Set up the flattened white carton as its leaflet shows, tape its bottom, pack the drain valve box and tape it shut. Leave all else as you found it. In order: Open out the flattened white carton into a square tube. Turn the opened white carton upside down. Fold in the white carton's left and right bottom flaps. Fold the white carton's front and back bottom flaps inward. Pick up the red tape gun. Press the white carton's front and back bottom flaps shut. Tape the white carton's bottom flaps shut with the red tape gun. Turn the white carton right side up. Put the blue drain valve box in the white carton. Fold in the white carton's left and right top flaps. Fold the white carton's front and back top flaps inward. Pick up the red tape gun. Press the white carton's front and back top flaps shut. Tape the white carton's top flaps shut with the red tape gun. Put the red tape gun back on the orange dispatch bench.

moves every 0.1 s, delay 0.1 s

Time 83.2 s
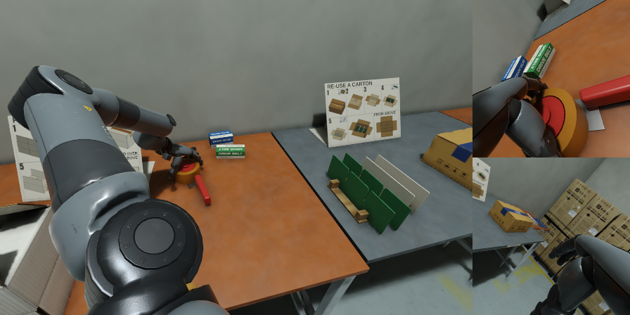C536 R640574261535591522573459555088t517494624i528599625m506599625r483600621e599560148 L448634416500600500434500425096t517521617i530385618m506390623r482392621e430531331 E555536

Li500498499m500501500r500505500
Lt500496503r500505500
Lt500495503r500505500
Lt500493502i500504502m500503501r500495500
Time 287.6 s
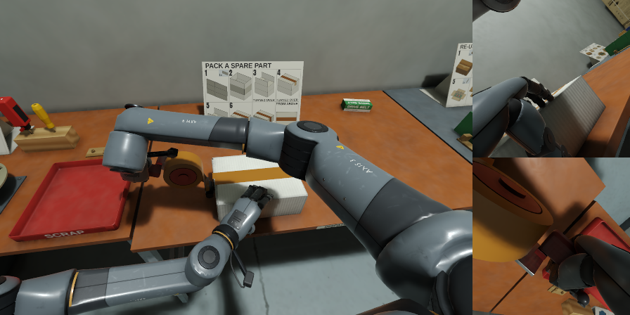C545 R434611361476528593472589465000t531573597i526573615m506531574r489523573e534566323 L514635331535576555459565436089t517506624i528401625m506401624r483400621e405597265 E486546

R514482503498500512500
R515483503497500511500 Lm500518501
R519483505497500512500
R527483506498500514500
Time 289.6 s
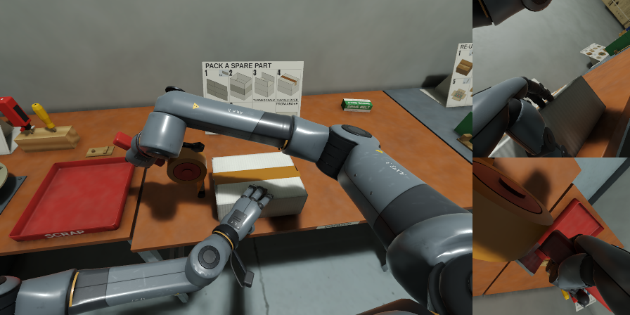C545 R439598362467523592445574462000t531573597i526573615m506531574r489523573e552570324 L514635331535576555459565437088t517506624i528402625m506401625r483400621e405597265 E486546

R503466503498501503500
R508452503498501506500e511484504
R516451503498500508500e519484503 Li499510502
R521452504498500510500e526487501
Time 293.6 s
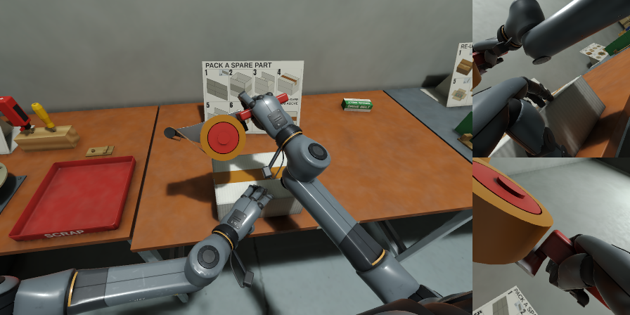C546 R509579377466537587459411521000t530573597i526572614m506531574r489524573e586614266 L514634330535576555458565436087t517506624i528402625m506402625r483400621e404596264 E486546

R513507503484509502500 L462479486i499502501m500508500e465474483
R513507502483509501500 L454482491i501492499m500489500e463471476
R514508503482509501500 L452483495i501491498m500484500e464468472
R515510505482508500500 L455480501499499501500i501492498m500486500e469465475
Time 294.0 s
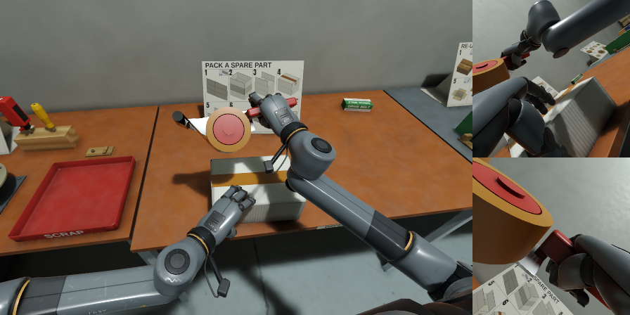C546 R516585378476556579466419547000t530573597i526572614m506531574r489524573e600602272 L499626324533579552458562434077t517506624i528409627m506416625r483400621e390586257 E486546

R515510505482507500500 L460474509498497501500m500492500e476463482
R515509504482507500500 L464470514498496501500e482462487
R514509504482506499500 L466469516498496502500
R514510504482505498500 L466468517498496502500
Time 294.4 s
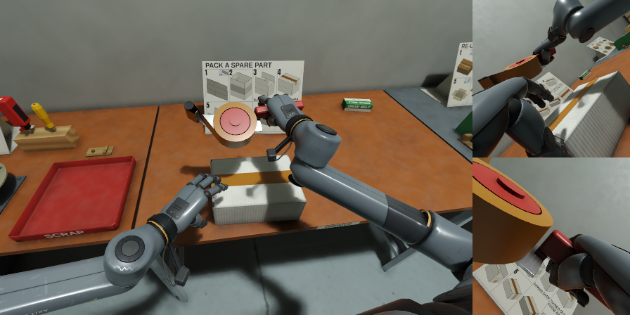C546 R523591380485575564472434570000t530573597i526572614m506531574r489524573e607592279 L481615327530580552460560431088t517506624i528401625m506401625r483400621e379570248 E486546

R514510505482505498500 L466468517498495502500
R514511505482504499500 L467468517498495502500
R514512505482504499500 L467468517498495502500
R510509503486503499500 L474475513
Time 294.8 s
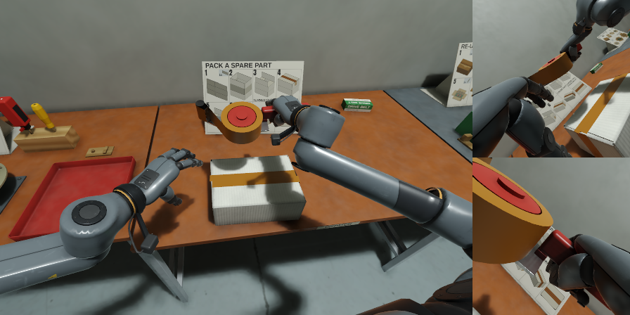C546 R530597382492590543475456586000t530573597i526572614m506531574r489524573e609583285 L466601334525583551463556426089t517506624i528401625m506401625r483400621e374554242 E486546

R504502501493501500500 L488488505
L497498501500499500500
L500500499
R500499499499500502500
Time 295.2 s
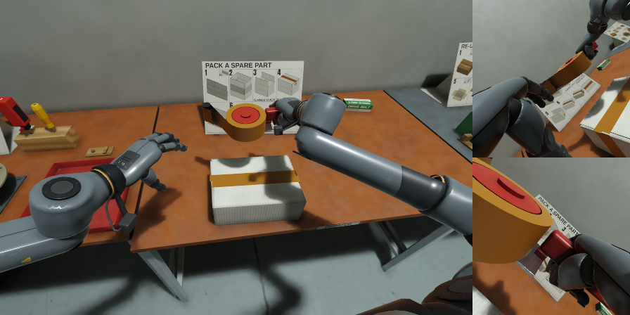C546 R532600382496595532476468592000t530573597i526572614m506531574r489524573e609580288 L459594338523583551465555424089t517506624i528401625m506401625r483400621e373547239 E486546

R500499499499500503500
hold
R500498499500500502500
R500498500500500502500
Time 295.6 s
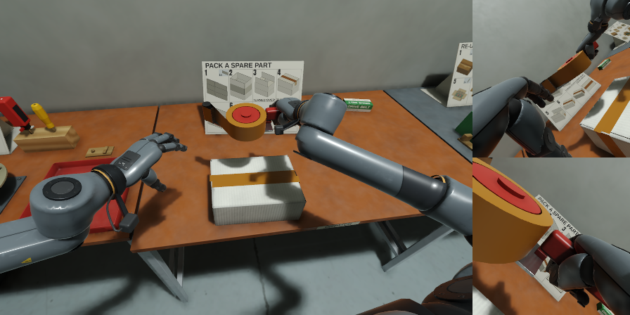C546 R532600382494595531476468592000t530573597i526572614m506531574r489524573e609580287 L459594338522583551465555424089t517506624i528401625m506401625r483400621e373547239 E486546

Re502497500
hold
hold
L482491510500494497500t500506499i501494499m500494500r499494500e500492495
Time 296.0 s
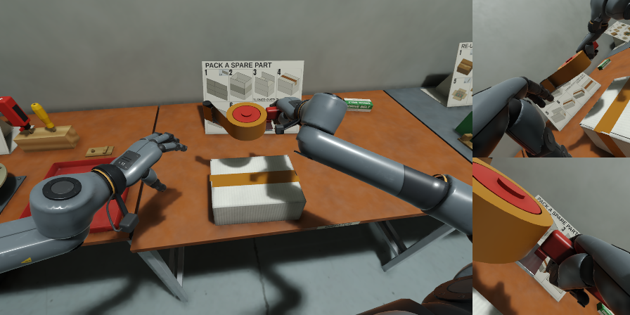C546 R532600383494595532477468592000t530573597i526572614m506531574r489524573e610579287 L459594338522583551465555424089t517506624i528401625m506401625r483400621e373547239 E486546

L464482521500487494500t500511496i501489496m500488497r499489498
L458478525500485493500t500516493i502485493m500484494r499485495
L459478524499484493500t500518492i502486492m500484491r498485492
L462479523497483494500t500516490i502485490m500488492r498485490
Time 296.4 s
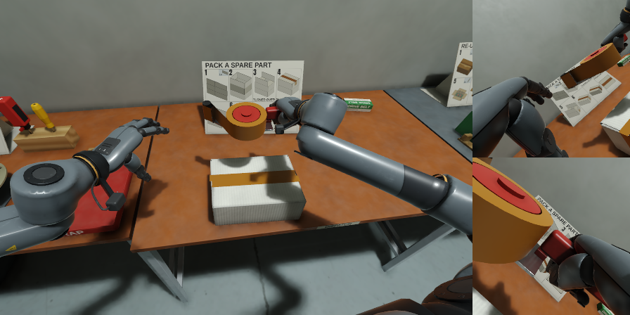C546 R532600383494595532477468592000t530573597i526572614m506531574r489524573e610579287 L446588345520582554481557420096t517516620i529391621m506389623r482390619e373543236 E486546

R500499499 L466479522496483494500m500490493
L474479521494484494500
L483480519493484495500
L495482517491485496500
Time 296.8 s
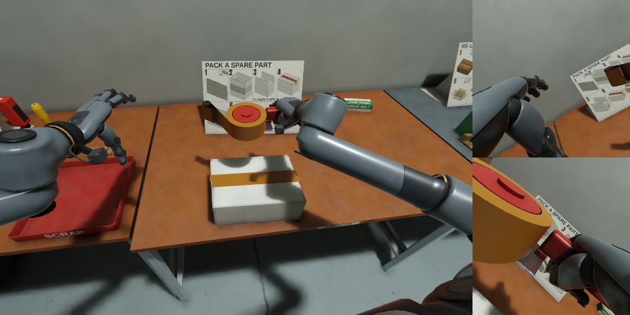C546 R532600382494595532477468592000t530573597i526572614m506531574r489524573e610579287 L431578355516583553508553415096t517530612i531376612m506375613r480375609e374538236 E486546

L506484515489485497500
L520485512488486498500e513485538
L531486510487488499500
L541488507486490500500
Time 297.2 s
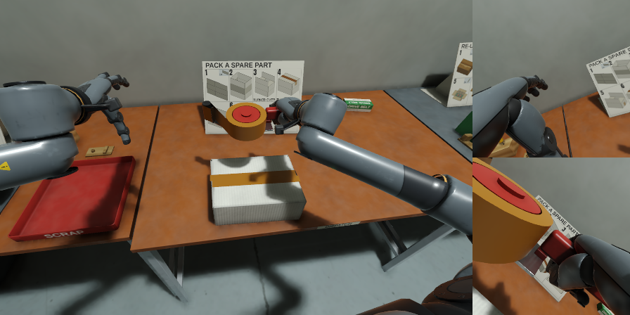C546 R532600382494595532477468592000t530573597i526572614m506531574r489524573e610579287 L433571361511590542531538413096t517531610i531376612m506374613r480375609e378533249 E486546

R500498499499500502500 L549489504485491501500
L553490501485493503500
L554490499486495504500e543482545
L554491496487496504500e546482539
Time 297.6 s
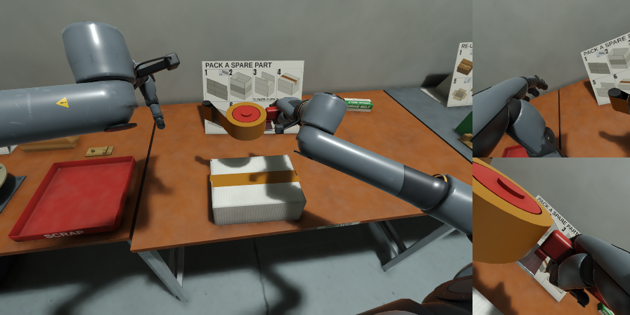C546 R532600382494595531477468592000t530573597i526572614m506531574r489524573e610579287 L453567363506597523543518411096t517531610i531376612m506374613r480375609e391527270 E486546

L554491496487496504500e549485535
L553493500491497503500e550489530
L553494504495499502500
L553495508
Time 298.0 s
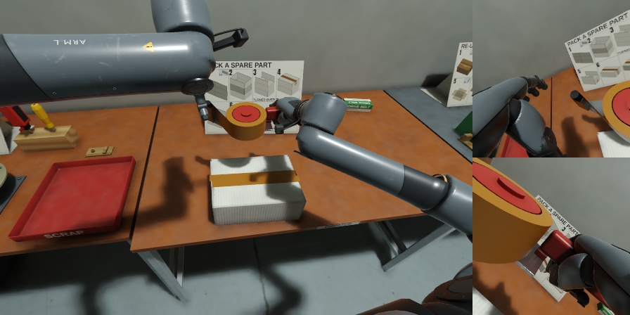C546 R532600382494595532477468592000t530573597i526572614m506531574r489524573e609579287 L476563362501600505548504412096t517531610i531376612m506374613r480375609e412520286 E486546

L552495511
L551496512e551499513
L548496511e549499508
L530497506
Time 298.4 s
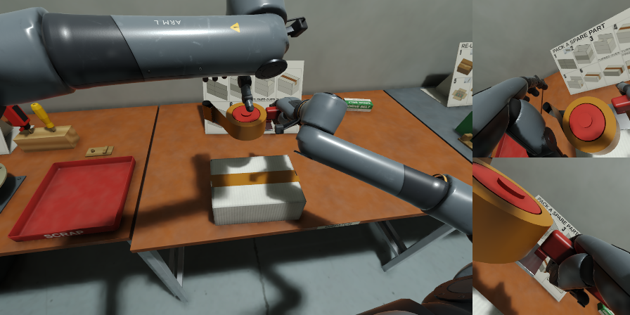C546 R532600382494595531477468592000t530573597i526572614m506531574r489524573e610579287 L499561367500600502548502412096t517531610i531376612m506374613r480375609e434520294 E486546

L509499502
hold
hold
hold
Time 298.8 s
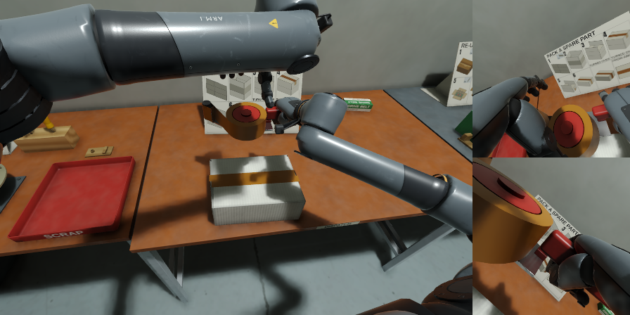C546 R532600382493595531477468592000t530573597i526572614m506531574r489524573e609579287 L507561369500600503548502412096t517531610i531376612m506374613r480375609e442520295 E486546

hold
hold
L501499500
hold
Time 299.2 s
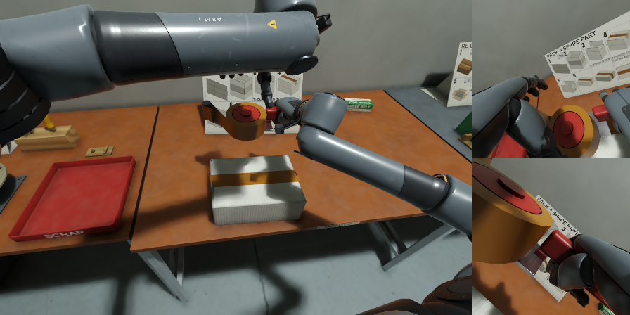C546 R532600382493595531477468592000t530573597i526572614m506531574r489524573e609579287 L507561369500600503547503412096t517531610i531376612m506374613r480375609e442520295 E486546

hold
hold
L500499499
L499510501
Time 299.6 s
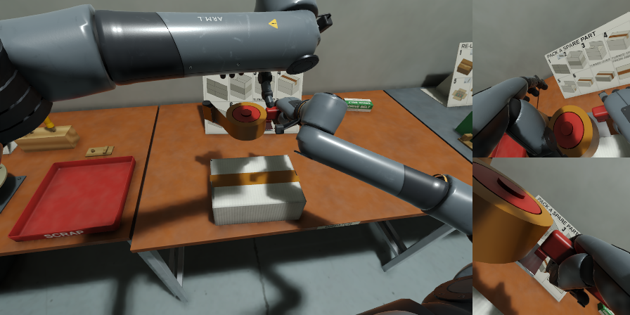C546 R532600382493595531477468592000t530573597i526572614m506531574r489524573e610579287 L507560369500600503547503412096t517531610i531376612m506374613r480375609e443520295 E486546

L497528504
L496542505
L497546504e497517505
L499539501
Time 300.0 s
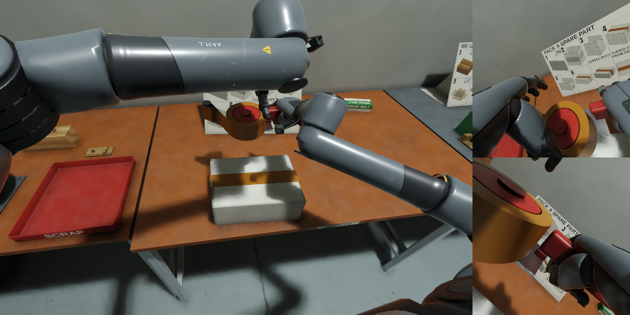C546 R532600382493595531477468592000t530573597i526572614m506531574r489524573e610579287 L506571371500600503548503412096t517531610i531376612m506374613r480375609e441525297 E486546

L500524499
L500512498
hold
hold
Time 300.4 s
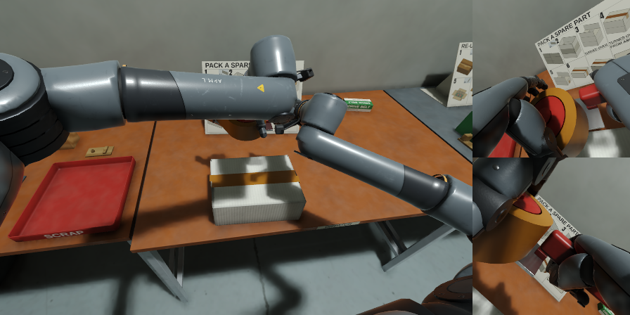C546 R532600382493595531477468592000t530573597i526572614m506531574r489524573e609579287 L506583371500600503547503412096t517531610i531376612m506374613r480375609e441530298 E486546

hold
hold
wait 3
Lt500497504i499505504m500506504r501505504
Lt500495505
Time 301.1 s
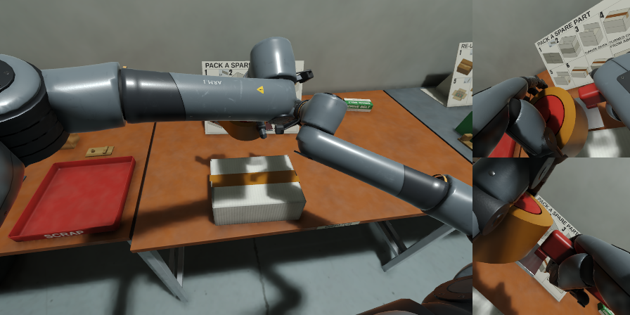C546 R532600382493595531477468592000t530573597i526572614m506531574r489524573e610579287 L506584371500600503547503412096t517531610i531376612m506375613r480375609e441530298 E486546

Lt500495504i499506504m500505504r501505504
Lt500496502i499506504m500505504r501505504
Li499505503m500505503r501505504
Li499505503m500506504r501506504
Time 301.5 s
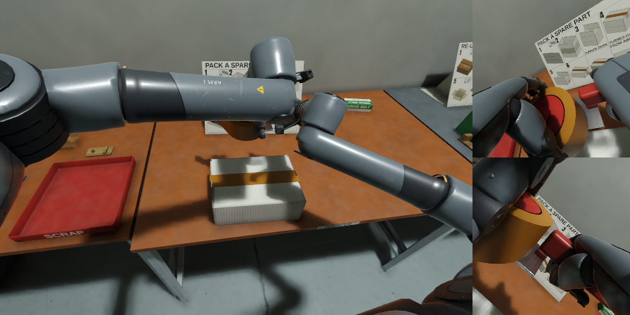C546 R532600382493595531477468592000t530573597i526572614m506531574r489524573e610579287 L506584371500600503547503412096t517526615i530383617m506382618r481382615e441530298 E486546

Lt500499500i500499499m500505503r501506504
Lt500497501m500505503r501507503
Lt500496502i500498499m500505503r501506503
Lt500495502m500505503r501506502
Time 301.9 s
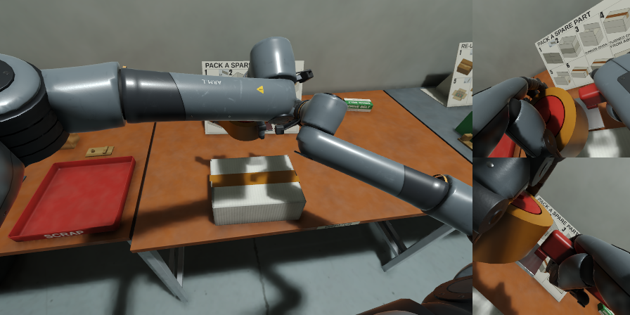C546 R532600382493595532477468592000t530573597i526572614m506531574r489524573e610579287 L506584371500600503548503412096t517523617i530383617m506388622r482390619e441530298 E486546

Lt500497501m500501500
Lm500500499r500504501
Lt500496503r500505500
Lr500505500
Lt500495503r500504500
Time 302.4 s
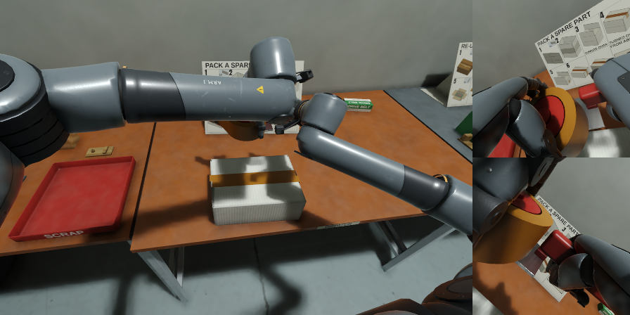C546 R532600382493595532477468592000t530573597i526572614m506531574r489524573e610579287 L506584371500600503547503412096t517518619i530383617m506389622r482396621e441530298 E486546

Li500501500
Lt500483504i499509503m500505501r499493499
Lt500467505i499517506m500511502
Lt501455503i499522507m500516502
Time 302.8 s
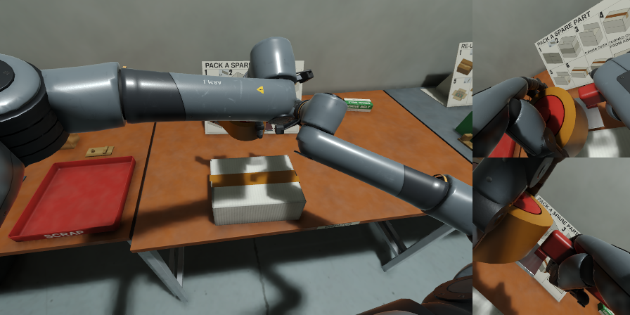C546 R532600382493595531477468592000t530573597i526572614m506531574r489524573e610579287 L506584371500600503547503412096t517512622i530386618m506389622r482395621e441530298 E486546

Li499521506m500517502
Lt502464502i499521506m500518502r500505501
Li499521506
Li499521506r500499500
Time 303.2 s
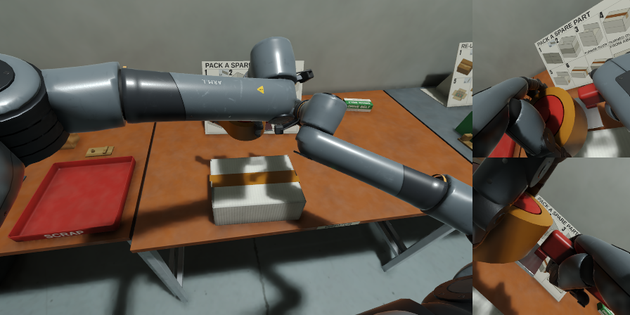C546 R532600382494595532477468592000t530573597i526572614m506531574r489524573e609579287 L506584371500600503547503412096t516506623i530387618m506389622r482394621e441530298 E486546

hold
hold
Rt499490512i501509499m500503511r500504512
Rt496467523i501515502 Li499521506r500505502
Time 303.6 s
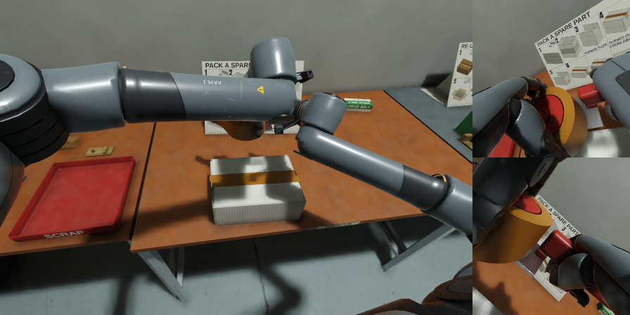C546 R532600382494595531477468592000t530573597i526572614m506531574r489524573e609579287 L506584371500600503547503412096t516507623i530387618m506388622r482392620e441530298 E486546

Ri501515502m500504512r500505512
Rt496466515i501515500m500506511r500507512 Li499521506r500499500
R500501499501500500500t495459509i501515499m500506511r500507512
R500501499501500499500t495458505i500504502m500507511r499508511 Li499521506m500519502r500498499
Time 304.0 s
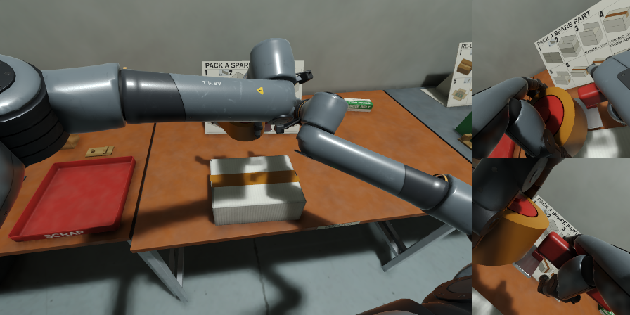C546 R532600382493595531477468592011t526537621i528591616m506536590r488530590e610579287 L506584371500600503547503412096t516507623i530387618m506388622r482394621e441530298 E486546

Rt496463501i499493504m500508511r499509511
Rt497474497i499493504m500509510r499510510 Lt503464502i499521506r500503501
Rt498484497i499493504m500510510r499511510 Li499521506m499519502r500499500
Ri499493503m500511509r499512509
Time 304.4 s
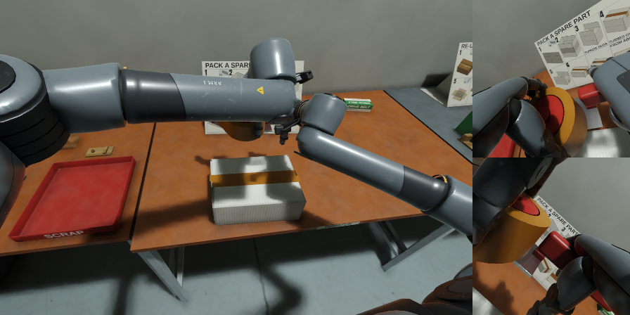C546 R532600382494595532477467592059t521493624i528590620m506546604r488542604e610579287 L506584371500600503547503412096t516507623i530387618m506388622r482394621e441530298 E486546

Rt500496499i499496503m500512509r499513508
Ri500497503m500513508r499514507 Li499521506m499519502r500502500
Ri500497502m500514507r499514506
Ri500499502m500514506r499515505
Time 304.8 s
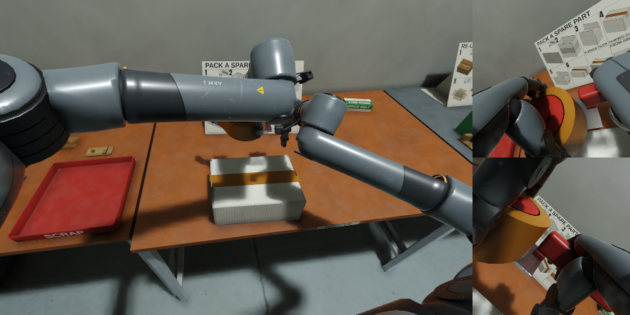C546 R532600382494595532477468592070t521487622i527585624m506561615r486558615e609579287 L506584371500600503547503412096t516507623i530387618m506388622r482394621e441530298 E486546

R500499499i500504501m500515505r499515504 Lt504465502i499521506m499520503r500498499
R499498498i501509500m500516504r499516503
Ri501515498m500516503r499516502
R500499498i502517497m500516502r499517501
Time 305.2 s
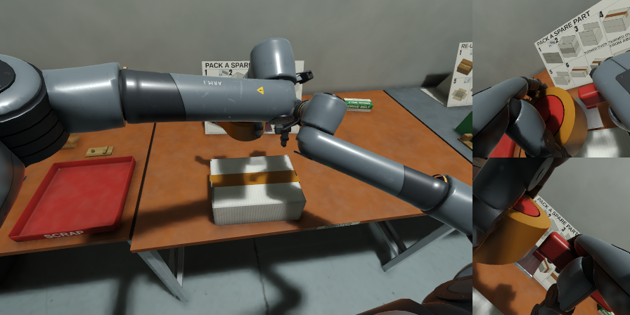C546 R532600382494595532477468592082t521487622i528590625m506581622r485578620e609579287 L506584371500600503547503412096t517507623i530387618m506389623r482393620e441530298 E486546

Ri502516496m500514501r499515500
Ri501509498m500511501r499512500
R502495498i500500501m500508501r499508500
R509478493i499493503m500506501r499506500
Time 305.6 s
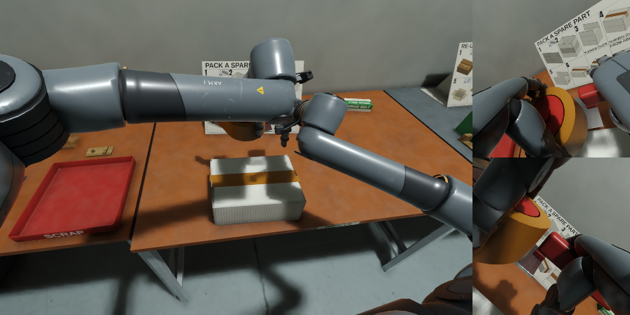C546 R532599382494595532477468592096t521487622i529608621m506598624r483596621e610579287 L506584371500600503547503412096t517507623i530387618m506389623r482392620e441530298 E486546

R518463488i499491504m500504501r500506500
R526459485i499493502
R531462486i500497501
R538472488
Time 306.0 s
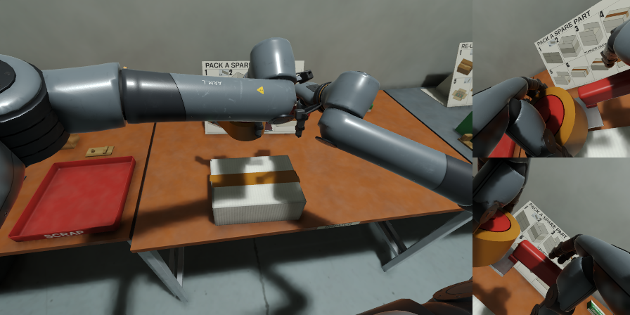C546 R541585377494594532477467592096t521487622i528599625m506603625r482602621e616570282 L506584371500600503547503412096t518507623i530387618m506389623r482392620e441530298 E486546

R545482491 L495498498t501466502i499521506m499520502
R549487492 L476496491i499521506m499520502
R550489492 L458494485500501500500i499521506m499520502
R548488491500500500500 L449492482i499521506m499520502e448491485
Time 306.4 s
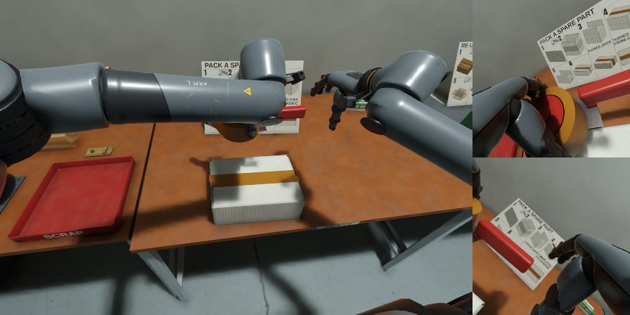C546 R560577373493595532477467592096t521486622i528599625m506603625r482603621e621566268 L499583369500600503547503412096t517507623i530387618m506389623r482392620e435529297 E486546

R543489492 L447492481499501499500i499521506m499520502e449491481
R527494495 L449492481499501500500i499521506m499520502e451493477
L451492482i499521506m499520502e454495474
L450493483499501500500i499521506m499520502e457496471
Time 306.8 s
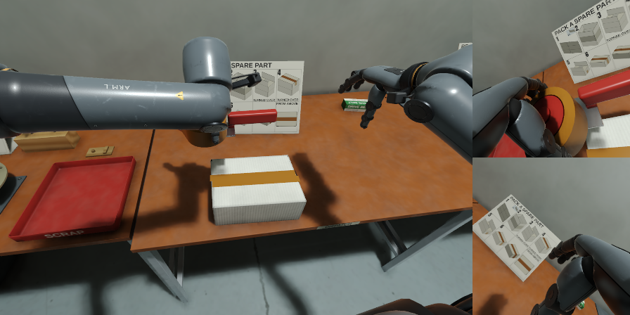C546 R575573371493594532476467591096t521486622i528599625m506603625r482603621e623571259 L477581361500600503546502411096t517507623i530387618m506389623r482392620e414526290 E486546

L449493483499502500500i499521506m499520502e459496467
L449493482i499521506m499520502e462498465
L450493481i499521506m499520502e465497462
R501499499 L451493482500501501500i500521506m499521502e469498460
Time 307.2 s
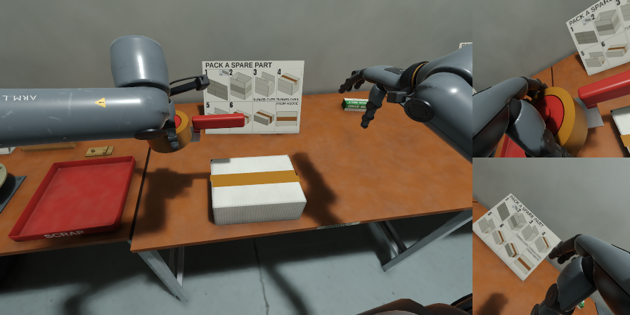C546 R575573371493595532476467592096t521486622i528599625m506603625r482603621e623571259 L455579353500600502544502410096t517507623i530387618m506389623r482392620e396525275 E486546

L452494482i500521506m499521502e472499457
L451493483500501500500i500521506m499521502e476498455
L450493483499501500500i500521506m499521502e479499454
L450494482i500521506m499521502e484498454
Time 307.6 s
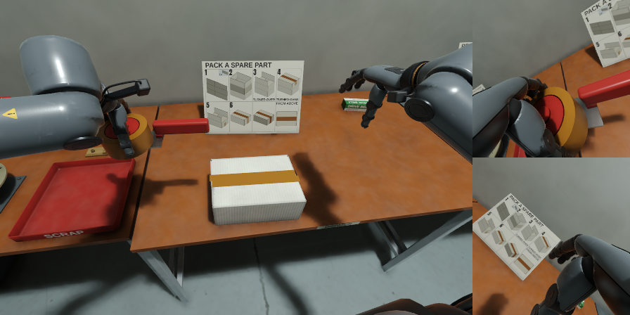C546 R575573371493595532476467592096t521486622i528599625m506603625r482603621e623571259 L433576345500600502542502409096t517507623i530387618m506389623r482392620e383525256 E486546

L451494482500501500500i500521506m499521502
L452493483i500521506m499521502
L451493483t501467502i500521506m499521502
L451493483499501501500i500521506m499521502
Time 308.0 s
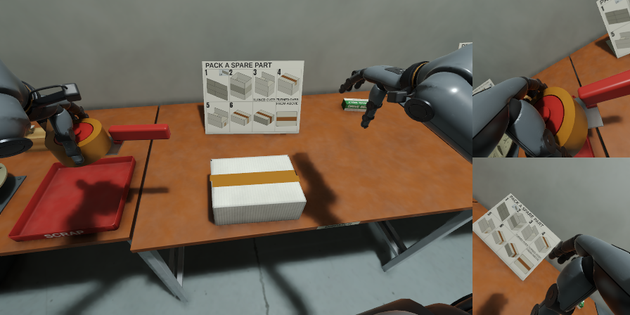C546 R575573371493595532476467592096t521486622i528599625m506603625r482603621e623570259 L411574337500600502541501409096t517507623i530387618m506389623r482392620e377525236 E486546

L451494482i500521506m499521502
L451493483i500521506m499521502
L450493483500501500500i500521506m499521502
L451493483i500521506m499521502
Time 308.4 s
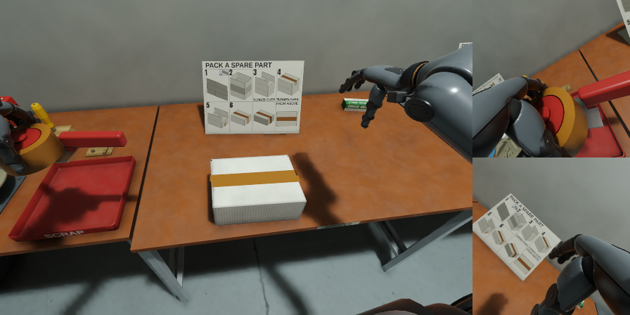C546 R575573371493595532476467592096t521486622i528599625m506603625r482603621e623570259 L389572329500600501540501408096t516507623i530388618m506389623r482392620e377525219 E486546

L451493482i500521506m499521502
L450493482500500501500i500520506m499521502
L451493483500501501500t502466502i500520506m499521502
L451493483i500520506m498521502
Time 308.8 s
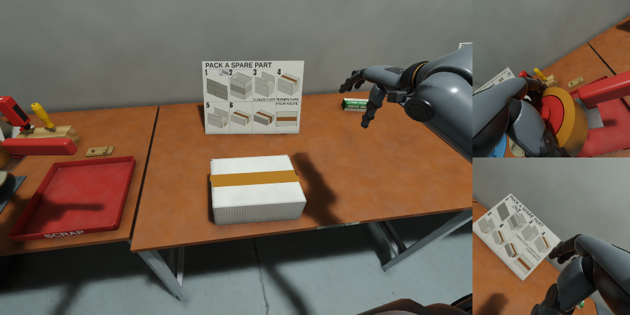C546 R575573371493595532476467592096t521486622i528599625m506603625r482603621e623570259 L367570321499600501538501408096t516507623i530388618m506389623r482392620e379525208 E486546

L456494484i500521506m498521502
L474496490500500500500i500521506m498521502
Lt503467502i500521506m498521502
L501498500i500521506m498521502
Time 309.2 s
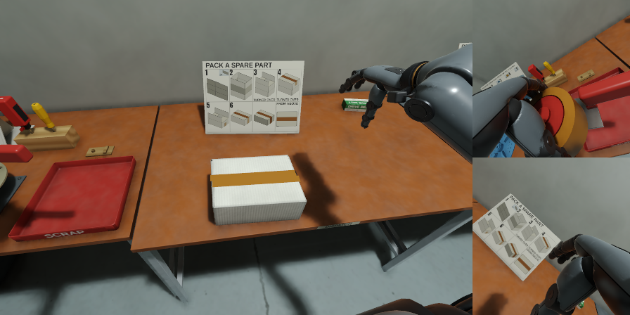C546 R576573371493595532476467592096t521486622i528599625m506603625r482603621e623570259 L352568315500600501537501407096t516507623i530388618m506389623r482392620e381524205 E486546

Li500521506m498521502
Li500520505m498520502
Li500520505m498520502
L501499500i500520505m498520502
